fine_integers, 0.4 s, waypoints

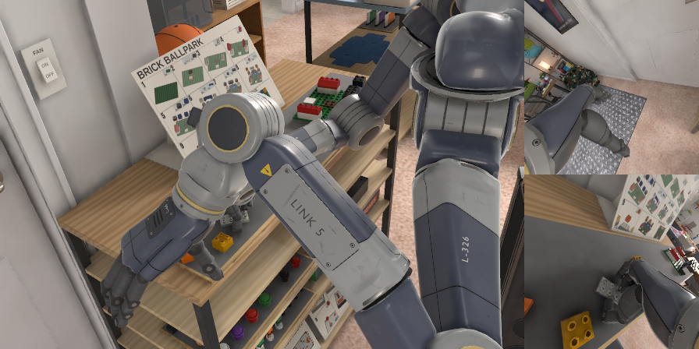R 496 -10 3, 1 -1 -100, 46 -89 1, 20, tips 17 23 106, 17 72 107, 6 43 75, -10 40 66, -22 39 59. L 401 411 296, 0 0 -100, -82 -57 0, 96, tips 15 12 123, 21 -106 124, 4 -106 125, -13 -107 122, -28 -104 102. Base. Camera 144 747 755, 27 -75 -60, -96 -28 -9
49638,-1027,341,30421,7417,105,1986,1669,2263,10621,1686,7154,10714,619,4345,7455,-986,4003,6615,-2167,3904,5931,40136,41130,29586,-27785,14646,-48,9600,1507,1198,12309,2109,-10566,12424,400,-10619,12530,-1253,-10691,12154,-2813,-10437,10222,0,0,0

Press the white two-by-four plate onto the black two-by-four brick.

49577,-948,210,30432,7444,80,1302,1712,2614,10620,1741,6478,10641,620,4345,7155,-986,4003,6315,-2067,4004,5731,40146,41140,29576,-27785,14643,-35,9600,1507,1198,12309,2109,-10565,12424,400,-10619,12530,-1253,-10691,12154,-2813,-10437,10222,3,7,3
